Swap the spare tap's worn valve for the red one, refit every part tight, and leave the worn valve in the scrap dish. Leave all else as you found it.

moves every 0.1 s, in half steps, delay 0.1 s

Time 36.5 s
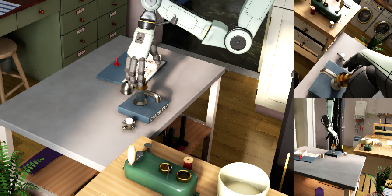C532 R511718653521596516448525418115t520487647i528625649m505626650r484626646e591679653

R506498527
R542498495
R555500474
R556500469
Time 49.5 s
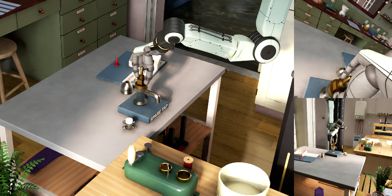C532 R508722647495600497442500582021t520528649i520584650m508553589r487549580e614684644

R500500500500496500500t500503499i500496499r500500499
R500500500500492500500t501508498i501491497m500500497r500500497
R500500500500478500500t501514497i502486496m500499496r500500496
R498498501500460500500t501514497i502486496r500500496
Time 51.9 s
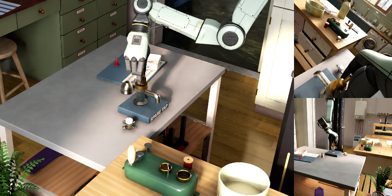C532 R507721646506600498478500402017t520531648i520580650m508554576r486551568e587678656

hold
R501498502
hold
hold
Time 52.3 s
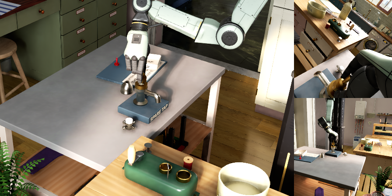C532 R507720646506600499479500402017t520531648i520580650m508554576r486551568e587678655

R500484500
R502468503
R508458521500506500500
R518458543500514500500
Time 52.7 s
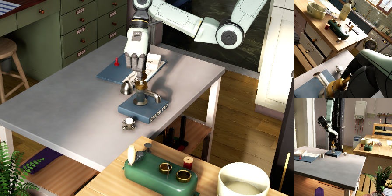C532 R507717647506600499479501402017t520531648i520580650m508554576r486551568e587677656

R530474569499518498500
R540494588499520498500
R539520591500522500500
R535544584500522500500
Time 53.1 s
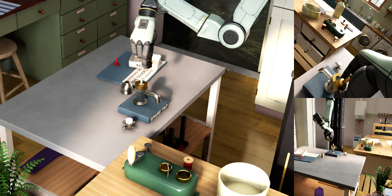C532 R514711661506600498466500406017t520531648i520580650m508554576r486551568e591679660

R530568569502522499500
R523586554502522499500
R517588541502520499500
R515584531503518501500
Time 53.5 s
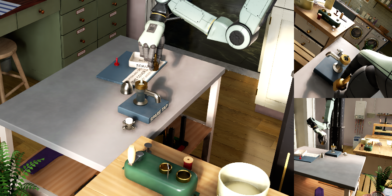C532 R521725677505600496450499413017t520531648i520580650m508554576r486551568e599681661

R511576524503516501500
R509566518503514501500
R505554511503512501500
R503544505500508500500
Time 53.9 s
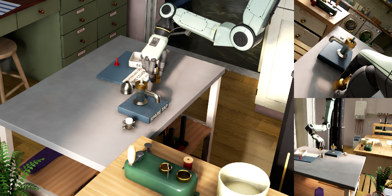C532 R523742683505600496440500420017t520531648i520580650m508554576r486551568e603682661

R501532502500504500500
R500520500
R500508500
hold
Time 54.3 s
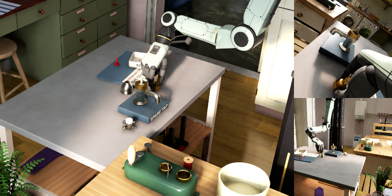C532 R524750683505600496436500423017t520531648i520580650m508554576r486551568e603682661

hold
R500500500t500508498i501492498
Rt500501500i500499500
R500500500501502502500t500499500i500501500
hold
R500500500500502500500i500501500
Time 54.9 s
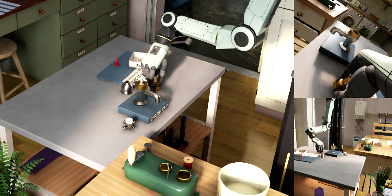C532 R524750684504600496436500423019t520530649i520581650m508554576r486551568e604682660

R500496500t500499500
R500484500t500495500i499505500m500500501r500500501
R500468500t500494500i499507500m500499506r500498505
R500446500t500496500i500505500m500498509r501499506
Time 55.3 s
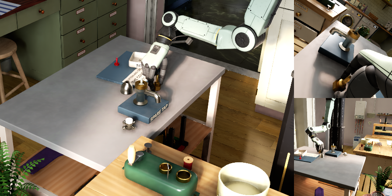C532 R524748683504600496435500424022t519528648i520583650m508554576r486551568e604682660

R499430498500502500500t500499500m500498509r501499506
R498426494500512500500m499500507r500499506
R496430490500522500500r500499505
R493440481501530502500r500499504
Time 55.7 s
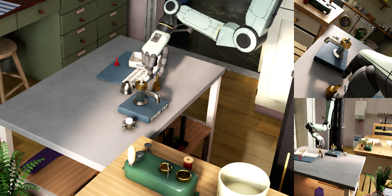C532 R523734683504600497432500426027t519524648i520588650m508552587r487549576e606682659

R489450471499536503500m500500501
R487456465499538503500m500500501
R484460460501536502500
R483468454502536503500
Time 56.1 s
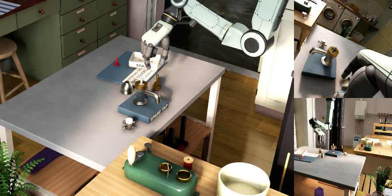C532 R521722677501600496416499446027t519524648i520589650m508552589r487548579e612684653

R480476451500536504500
R481484448500536504500
R480488446500536504500
R477492446500536504500
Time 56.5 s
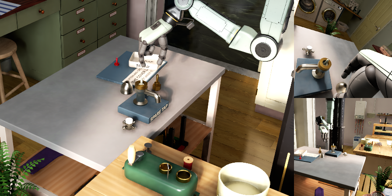C532 R516716667499600498404498472027t519524648i520589650m508552589r487548580e620685647

R477496446502536503500
R479500445502536503500
R480500446500536504500
R483498454500532504500
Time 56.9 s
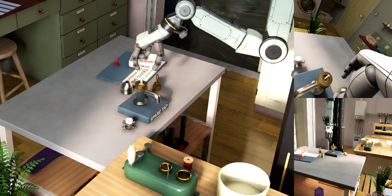C532 R511715655496600500400496500027t519524648i520589650m508552589r487548580e625685645

R483500463499524503500
R492500479498514501500
R497500495
R500500500
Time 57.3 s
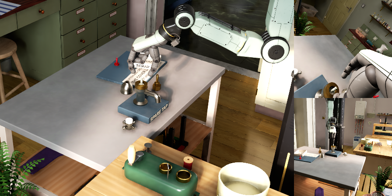C532 R508715647494600501402494518027t519524648i520589650m508552589r487548580e624685646

hold
hold
hold
R500512500t500503500i500496500
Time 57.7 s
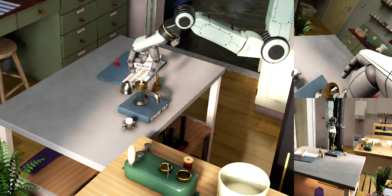C532 R508715647494600501402494519027t519524648i520589650m508552589r487548580e624685646

R501526502t500505500i500494500
R501528502i500494500
R500524500t500504500i500494500
R502520499t500503500i500494500
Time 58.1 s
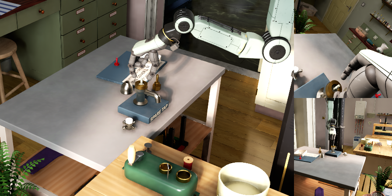C532 R508720647494600501402494519020t520529648i520583650m508552589r487548580e625685646

R502516499t500503500i501494500
Rt500503500i501493500
R500502500t500504500i501494500
Rt500504500i501494500
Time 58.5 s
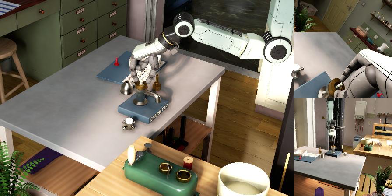C532 R508723647494600501402494519012t520532649i521575651m508552589r487548580e626685646

Rt500504500i501494500
R500500500500498500500t499504500i500494500
Rt500504500i500494500
Rt500504500i501493499
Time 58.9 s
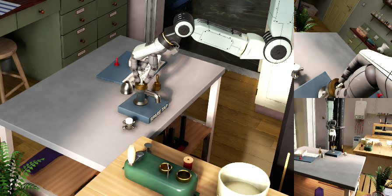C532 R508723647494600501402494518004t519537649i522568651m508552589r487548580e626685646

R500500500500498500500t500504500i501495499
Rt500505500i500498500
Rt500503499i500496499
Rt500505498i501491497m500500497r500500497
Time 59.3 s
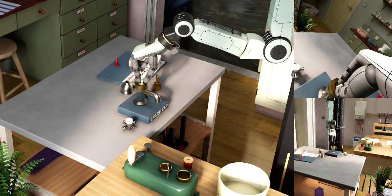C532 R508723647494600501402494517000t519541649i522565651m508552589r487548580e626685646

R501496502500498500500t501508497i502487495m500500496r500500496
R501484502i502490496m500500496
R500472504t502511497i502490497m500500496r500500497
R501466523500504500500m500500496r500500497
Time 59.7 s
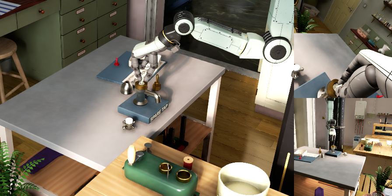C532 R508721647494600501401494516000t519540648i522563650m508553585r487548576e626685646

R504464547500506500500m500500496r500500497
R504474573500506500500i501489496m501500496r500501497
R505488594500508500500m501500496r500501497
R506498603502510499500
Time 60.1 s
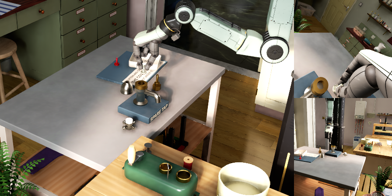C532 R509714660494600501402494520000t519541648i522563650m508553579r487549572e624685645

R506502603502510499500m500501497r500501497
R506506603502510499500
R508512602502510499500
R507518600502508499500r500502499
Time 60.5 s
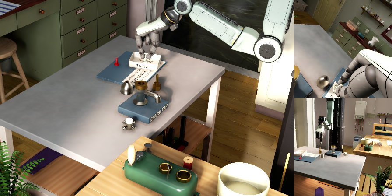C532 R511715683494600501404494527000t519541648i522563650m508554576r487550568e621685646

R506526598501508502500
R505532597501510502500
R507536596502510499500
R505538594502510499500
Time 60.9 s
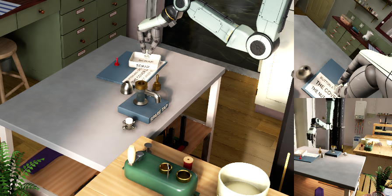C532 R513721705494600501406494533000t519541648i522563650m508554576r487552568e616684650

R506538591503510501500
R506534584503508501500
R504532573503508501500
R503528564502508499500
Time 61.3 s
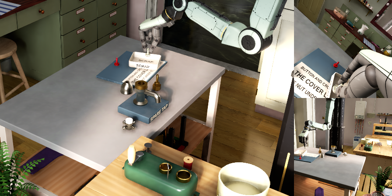C532 R514729724495600502408494539000t519541648i522563650m508554576r487552568e610683657

R502522556502506499500
R502518544
R502516532503502501500
R502508518501502502500
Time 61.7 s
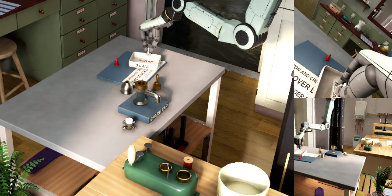C532 R515735736495600502410495543000t519541648i522563650m508554576r487552568e606682663

R500500504500502500500
hold
hold
R495516496
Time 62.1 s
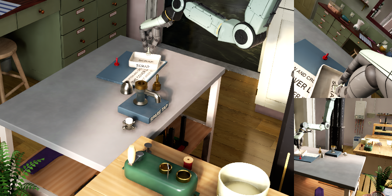C532 R515735738495600502410494544000t519541648i522563650m508554576r487552568e606681664

R491530494
R492536495
R496534498
R499526498
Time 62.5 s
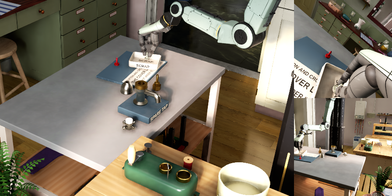C532 R514741737495600502410495544000t519541648i522563650m508554576r487552568e605681664

R499516498
R500508500
hold
hold
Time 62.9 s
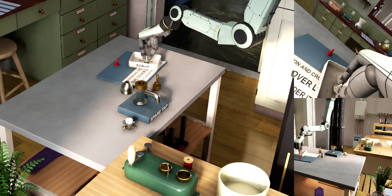C532 R513745737495600502410494544000t519541648i522563650m508554576r487552568e605681664

hold
Rt501505499i501495498
Rt501500500i500499500
R500500500500502500500t500499500i500501500
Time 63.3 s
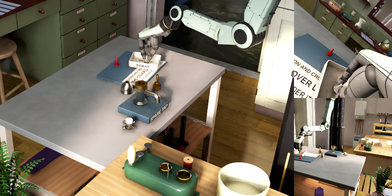C532 R513745737495600502410494544000t519541648i522563650m508554576r487552568e605681664

hold
Rt500499500i500501500
R502498499
R502484499t500496499i499509499m500500501r500500501
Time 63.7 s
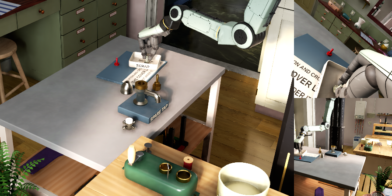C532 R513745737495600502411494545001t519538649i523562650m508554576r487552568e605681664

R497470499500504500500t501492499i498519498m500499506r500498505
R482462497500512500500t501489500i498520498m500500507r500499506
R465464494500522500500t500489501i498515500m500500504r500499506
R448476493500530500500t500490500i499510501m500498505r500499506
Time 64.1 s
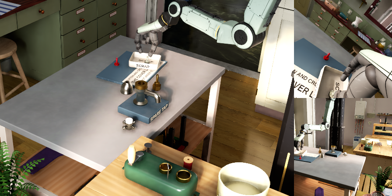C532 R511738736495600503414494550019t520529648i521581649m509553582r487551573e605681664

R437492491500534500500t500493500m499498505r500498505
R432500491502536499500t500497500m499500506r500498504
R432504491502536499500t500500501r500499502
R434504490501534502500t500502500m500501502
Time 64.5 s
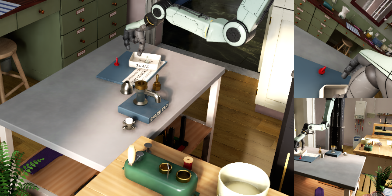C532 R497736735497600504430495571030t520521648i520588650m508552588r487548579e596679665

R440504491501532502500t500503500
R451504494501528502500
R462504493500520500500m500500501
R481502496500510500500
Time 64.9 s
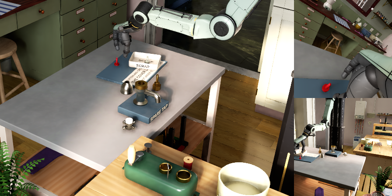C532 R485738733497600505448494585028t520523649i520588650m508552589r487548579e583674667

hold
hold
hold
hold
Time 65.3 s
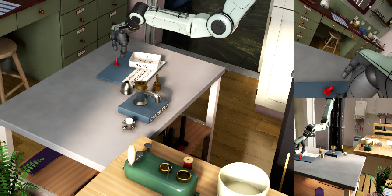C532 R483738733497600505450494587028t520524649i520588650m508552590r487548579e580673667

R492512491500502500500t500503500i500498500
R488522484t500505500i500496500
R491526489
R497526495t500504500i500497500
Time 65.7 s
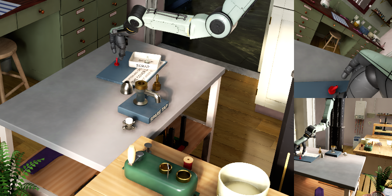C532 R482741731497600505451494587023t520527649i520586650m508552590r487548579e579672667

R501522497t500504500i500497500
R500516500t500504500i500497500
R500508500t500504500i500497500
Rt500504500i500496500
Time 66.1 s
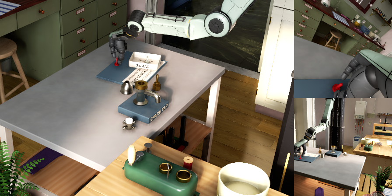C532 R481745730497600505451494587017t520531649i520583650m508552590r487548579e578672667

Rt500504500
R500500500500498500500t499504500i500496500
Rt499504500i500496500
Rt499504500i500496500
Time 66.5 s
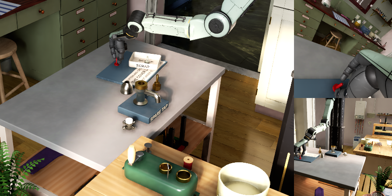C532 R481745730497600505450494587010t520536649i521579650m508552590r487548579e578672667

Rt500504500i500496500
R500500500500498500500t500505500i500496500
Rt500505500i500496500
Rt500505500i500496500
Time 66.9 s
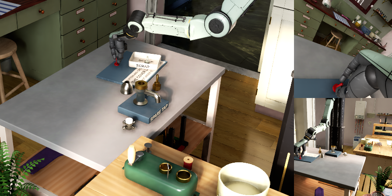C532 R481745730497600505450494586002t519542649i521574650m508552590r487548579e578672667

R500500500500498500500t500505500i500496500
R500498500t500505500i500496500
R500486500t500501500i500499500
R502474496500498500500t501504498i501496498m500500499
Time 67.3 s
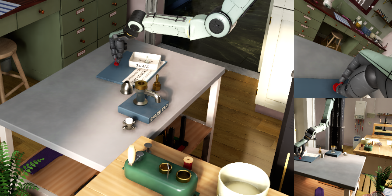C532 R481745730497600505449494586000t519546649i521570651m508552590r487548579e578672667

R507460481500494500500t501508497i501492497m500500496r500500497
R512450464500490500500t501510496i501490497r500500496
R520446442498486501500m500500496
R524448426500484500500m500500496r500500497
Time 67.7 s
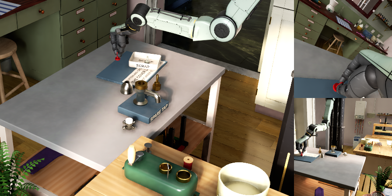C532 R483735725496600505444493583000t519547648i522569650m508552586r487548576e583675664

R526452419499482498500m500500496r500500497
R527454416499482498500m500500496r500500497
R527454416499482498500m500500496r500501497
R529456415499480498500m500500496r500501497
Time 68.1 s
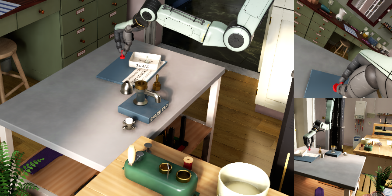C532 R489724707496600505434493575000t519547648i522569650m508553581r487548573e594680656

R529458412497480499500
R528462411497482499500m500501497r500501497
R527470409499482498500
R529478408499482498500
